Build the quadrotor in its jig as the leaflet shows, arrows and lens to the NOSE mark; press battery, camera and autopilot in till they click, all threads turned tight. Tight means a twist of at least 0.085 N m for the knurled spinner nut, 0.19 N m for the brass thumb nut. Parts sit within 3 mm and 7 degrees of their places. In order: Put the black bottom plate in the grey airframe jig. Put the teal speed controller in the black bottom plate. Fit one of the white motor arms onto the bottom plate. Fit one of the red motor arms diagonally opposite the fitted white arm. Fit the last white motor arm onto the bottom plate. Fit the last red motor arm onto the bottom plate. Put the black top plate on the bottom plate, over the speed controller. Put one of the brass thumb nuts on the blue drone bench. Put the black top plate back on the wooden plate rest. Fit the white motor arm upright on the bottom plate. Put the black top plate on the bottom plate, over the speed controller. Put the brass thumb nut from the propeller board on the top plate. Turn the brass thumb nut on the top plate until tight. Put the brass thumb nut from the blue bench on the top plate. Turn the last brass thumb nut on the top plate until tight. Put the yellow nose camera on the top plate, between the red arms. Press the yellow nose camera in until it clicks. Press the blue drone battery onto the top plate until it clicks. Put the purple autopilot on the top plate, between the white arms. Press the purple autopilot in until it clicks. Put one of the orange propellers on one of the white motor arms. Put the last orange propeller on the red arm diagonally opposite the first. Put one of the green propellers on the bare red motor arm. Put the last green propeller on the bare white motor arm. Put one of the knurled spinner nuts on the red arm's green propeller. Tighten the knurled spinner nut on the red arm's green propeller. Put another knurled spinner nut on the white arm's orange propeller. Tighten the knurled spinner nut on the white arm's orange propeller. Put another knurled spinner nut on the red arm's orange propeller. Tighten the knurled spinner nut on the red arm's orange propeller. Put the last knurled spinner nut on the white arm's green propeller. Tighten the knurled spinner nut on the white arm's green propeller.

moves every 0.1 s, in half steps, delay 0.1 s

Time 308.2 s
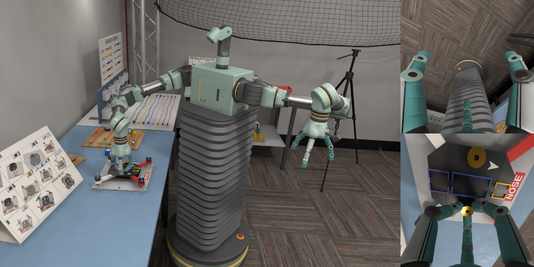C524 R421685548500600500581499441019t500483646i515509646m486509647e412619619 L615625494500600500447500415142t500582647i571459647m429459647e656591546

R500498504500658500500t500499500i501500500m499500500
R500498504500578500500t500498500i502501500m498501500
R500498502500480500500t500497500i502502500m497501500
R500498502500394500500t500496500i503502500m497501500
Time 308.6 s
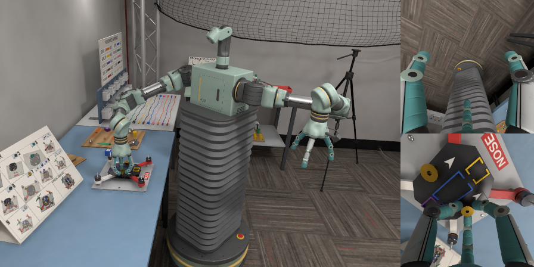C524 R421686549500600500537500407024t500481647i518510646m483511647e413623619 L615625494500600500447500415142t500582647i571459647m429459647e656591546

R500496502500352500500t500495500i504503500m494503499
R500496502500338500500i503502500m495502499
R500496502500334500500t500497500
R500496504500334500500
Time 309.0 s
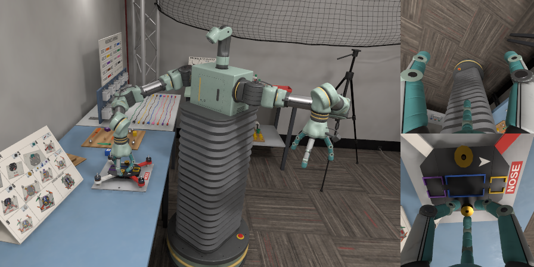C524 R421685548500600500588500453033t500476647i521512646m479512646e412619618 L615625494500600500447500415142t500582647i571459647m429459647e656591546

R500498504500332500500i501500500e496470490
R498496504500332500500
R500498502500332500500
R500496502500332500500
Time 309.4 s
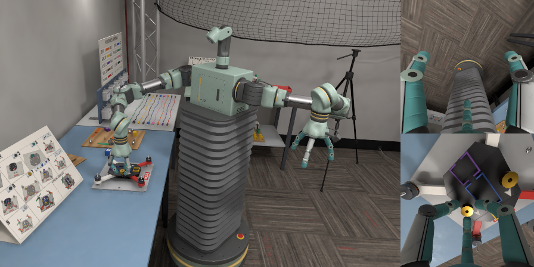C524 R421685549500600500587500550035t500475647i522512646m478513646e411612617 L615625494500600500447500415142t500582647i571459647m429459647e656591546

R500498502500332498500
R500498502500332498500
R500498502500332500500
R500498504500334500500
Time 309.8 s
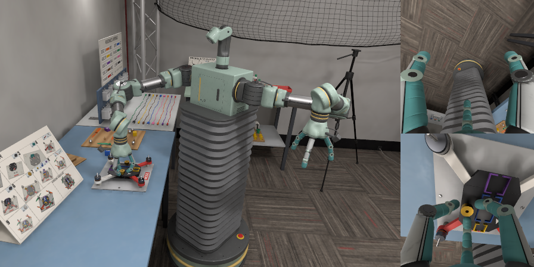C524 R421685548500600501526499596035t500475647i522512646m478513646e410608616 L615625494500600500447500415142t500582647i571459647m429459647e656591546

R500496504500334500500
R500496504500332500500
R500496502500332500500
R500498502500332498500
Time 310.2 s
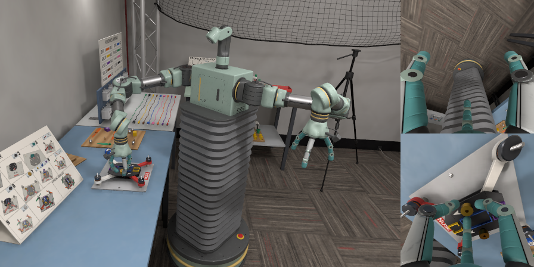C524 R421685549499600501441499581035t500475647i522512646m478513646e410603614 L615625494500600500447500415142t500582647i571459647m429459647e656591546

R500498502500332498500
R500498504500332498500
R500496504498332500500t500504500i498499501m502499501
R500496504498332500500t500505500i496498501m504498501
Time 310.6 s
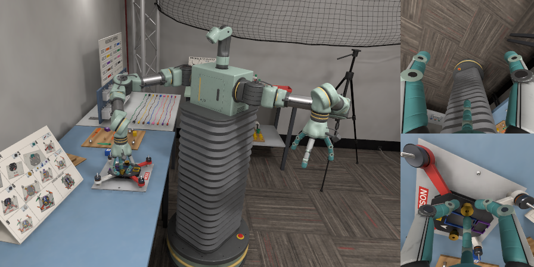C524 R421685549500600500400500493034t500475647i522512647m478513646e411598612 L615625494500600500447500415142t500582647i571459647m429459647e656591546

R500496502500338500500t500505500i496498500m504498500
R500498502500378500500t500505500i494497500m505497500
R500498502500426500500t500505500i495497500m505497500
Rt500501500i495497500m505497500
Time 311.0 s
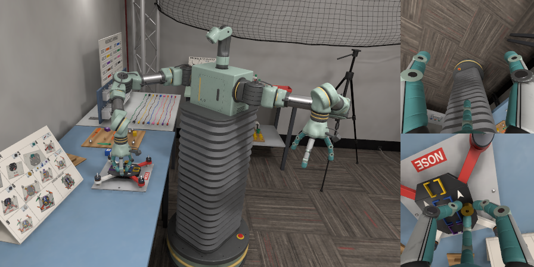C524 R421685548500600500427499431024t500481647i517510647m482510647e411596612 L615625494500600500447500415142t500582647i571459647m429459647e656591546

Rm505497499
Rt500506498i494496497m506497497
Rt500511495i488493493m511494494
R500498504500522500500t500517492i481489488m518490489
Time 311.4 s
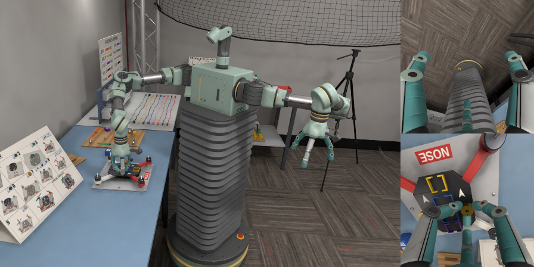C524 R421685549500600500433499426019t500482647i515509647m485508647e411595612 L615625494500600500447500415142t500582647i571459647m429459647e656591546

R500498502500570500500t500523487i472484480m526486482
R500498502500618500500m526486481
R500496502500650500500i472483480m526486482
R500496502500662500500e498528508
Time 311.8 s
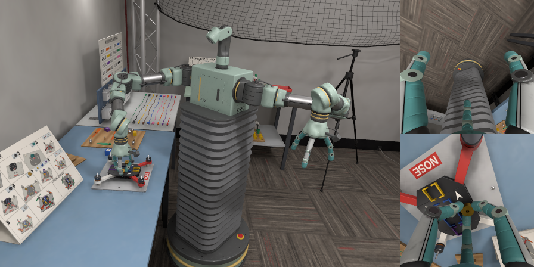C524 R421686549500600500407500464017t500483646i515509647m486507646e411597612 L615625494500600500447500415142t500582647i571459647m429459647e656591546

R500496502500666500500
R500496502500668500500
R500496502500668500500
R500496502500668500500
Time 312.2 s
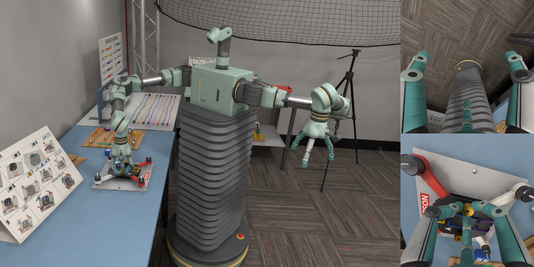C524 R421686549500600500413500550017t500483646i515509647m486507646e410601614 L615625494500600500447500415142t500582647i571459647m429459647e656591546

R500496502500668502500
R498496502500668502500
R500496502500668500500
R500496504500668500500
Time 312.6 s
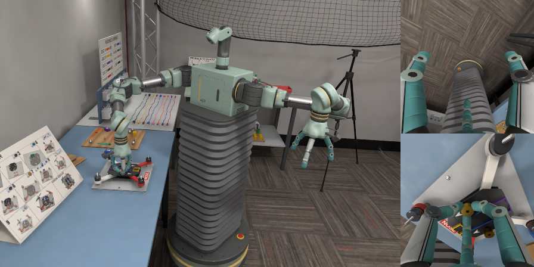C524 R421686548500600501474499597017t500484646i515509647m486507646e410604614 L615625494500600500447500415142t500582647i571459647m429459647e656591546

R500498504500668500500
R500496504500668500500i472483479m526488482
R500498504500668500500
R500496504500668500500
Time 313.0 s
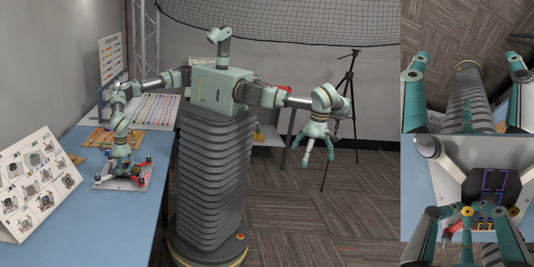C524 R421686548500600500568499573017t500484646i515508647m486508646e410610616 L615625494500600500447500415142t500582647i571459647m429459647e656591546

R500498504500668500500
R500496504500668500500
R500496504500668500500
R500496504500668500500t500512494i484490490m515493492e512544506
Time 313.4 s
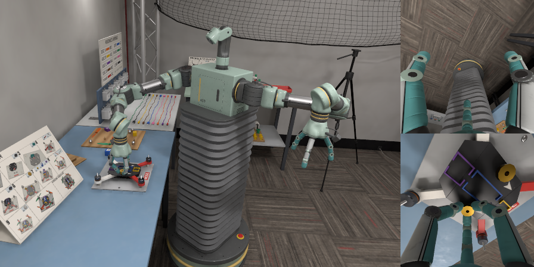C524 R421686548501600500600500493017t500484646i515508647m486508646e411615618 L615625494500600500447500415142t500582647i571459647m429459647e656591546

R500496504500668500500t500501499i498499499m502499499
R500496504500624500500t500499500i501501500m499500500
R502498504500530500500t500498500i501502500m497500500
R500498502500434500500t500497500i501503500m496500500
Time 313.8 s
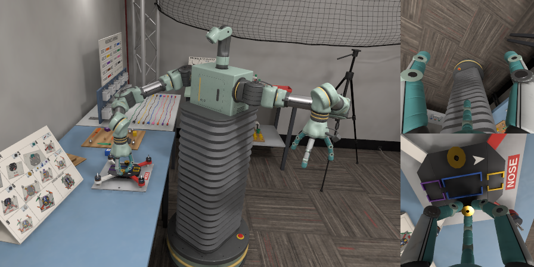C524 R421685549501600500572500430021t500482646i518508647m485511646e412620619 L615625494500600500447500415142t500582647i571459647m429459647e656591546

R500498500500370500500t500493500i505505500m494501500
R500498502500342500500m494502500
R500498502498334500500i503502499m496502500
R500498504498332500500t500505500i494497499m504498500
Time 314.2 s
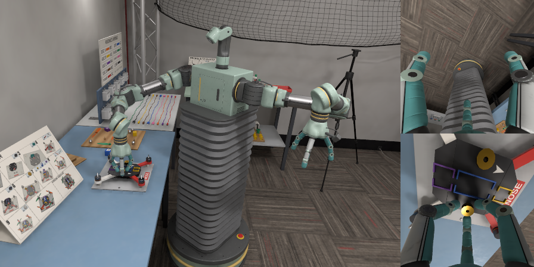C524 R421686548500600501600500496034t500475646i522513647m478512646e411615617 L615625494500600500447500415142t500582647i571459647m429459647e656591546

R500496504498332500500t500505500i495497500m504498500
R500496504500356500500t500505500m504498500
R500496502500402500500t500505500i496498500m504498500
R500498502i495497500m504498500
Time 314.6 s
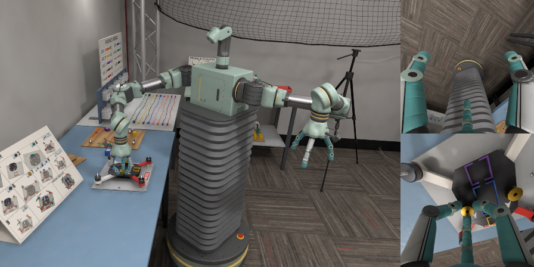C524 R421685549500600500573500569023t500481647i517510647m483510647e410610616 L615625494500600500447500415142t500582647i571459647m429459647e656591546

Rt500502500i499499500m504498500
Rt500504498i495496497m505497497
Rt500512494i484489490m516492491
R500498502500502500500t500516492i479487487m520489488
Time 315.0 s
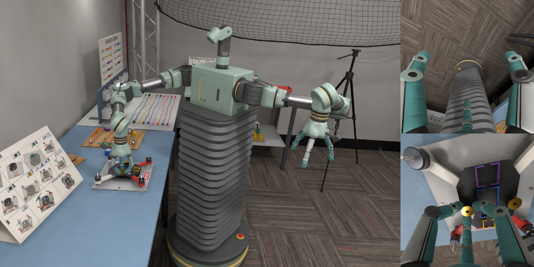C524 R421686549500600500567500574020t500483647i515510647m484509647e410609616 L615625494500600500447500415142t500582647i571459647m429459647e656591546

R500498502500520500500
R500496502500540500500i481488488
R500496502500558500500
R500496502500568500500
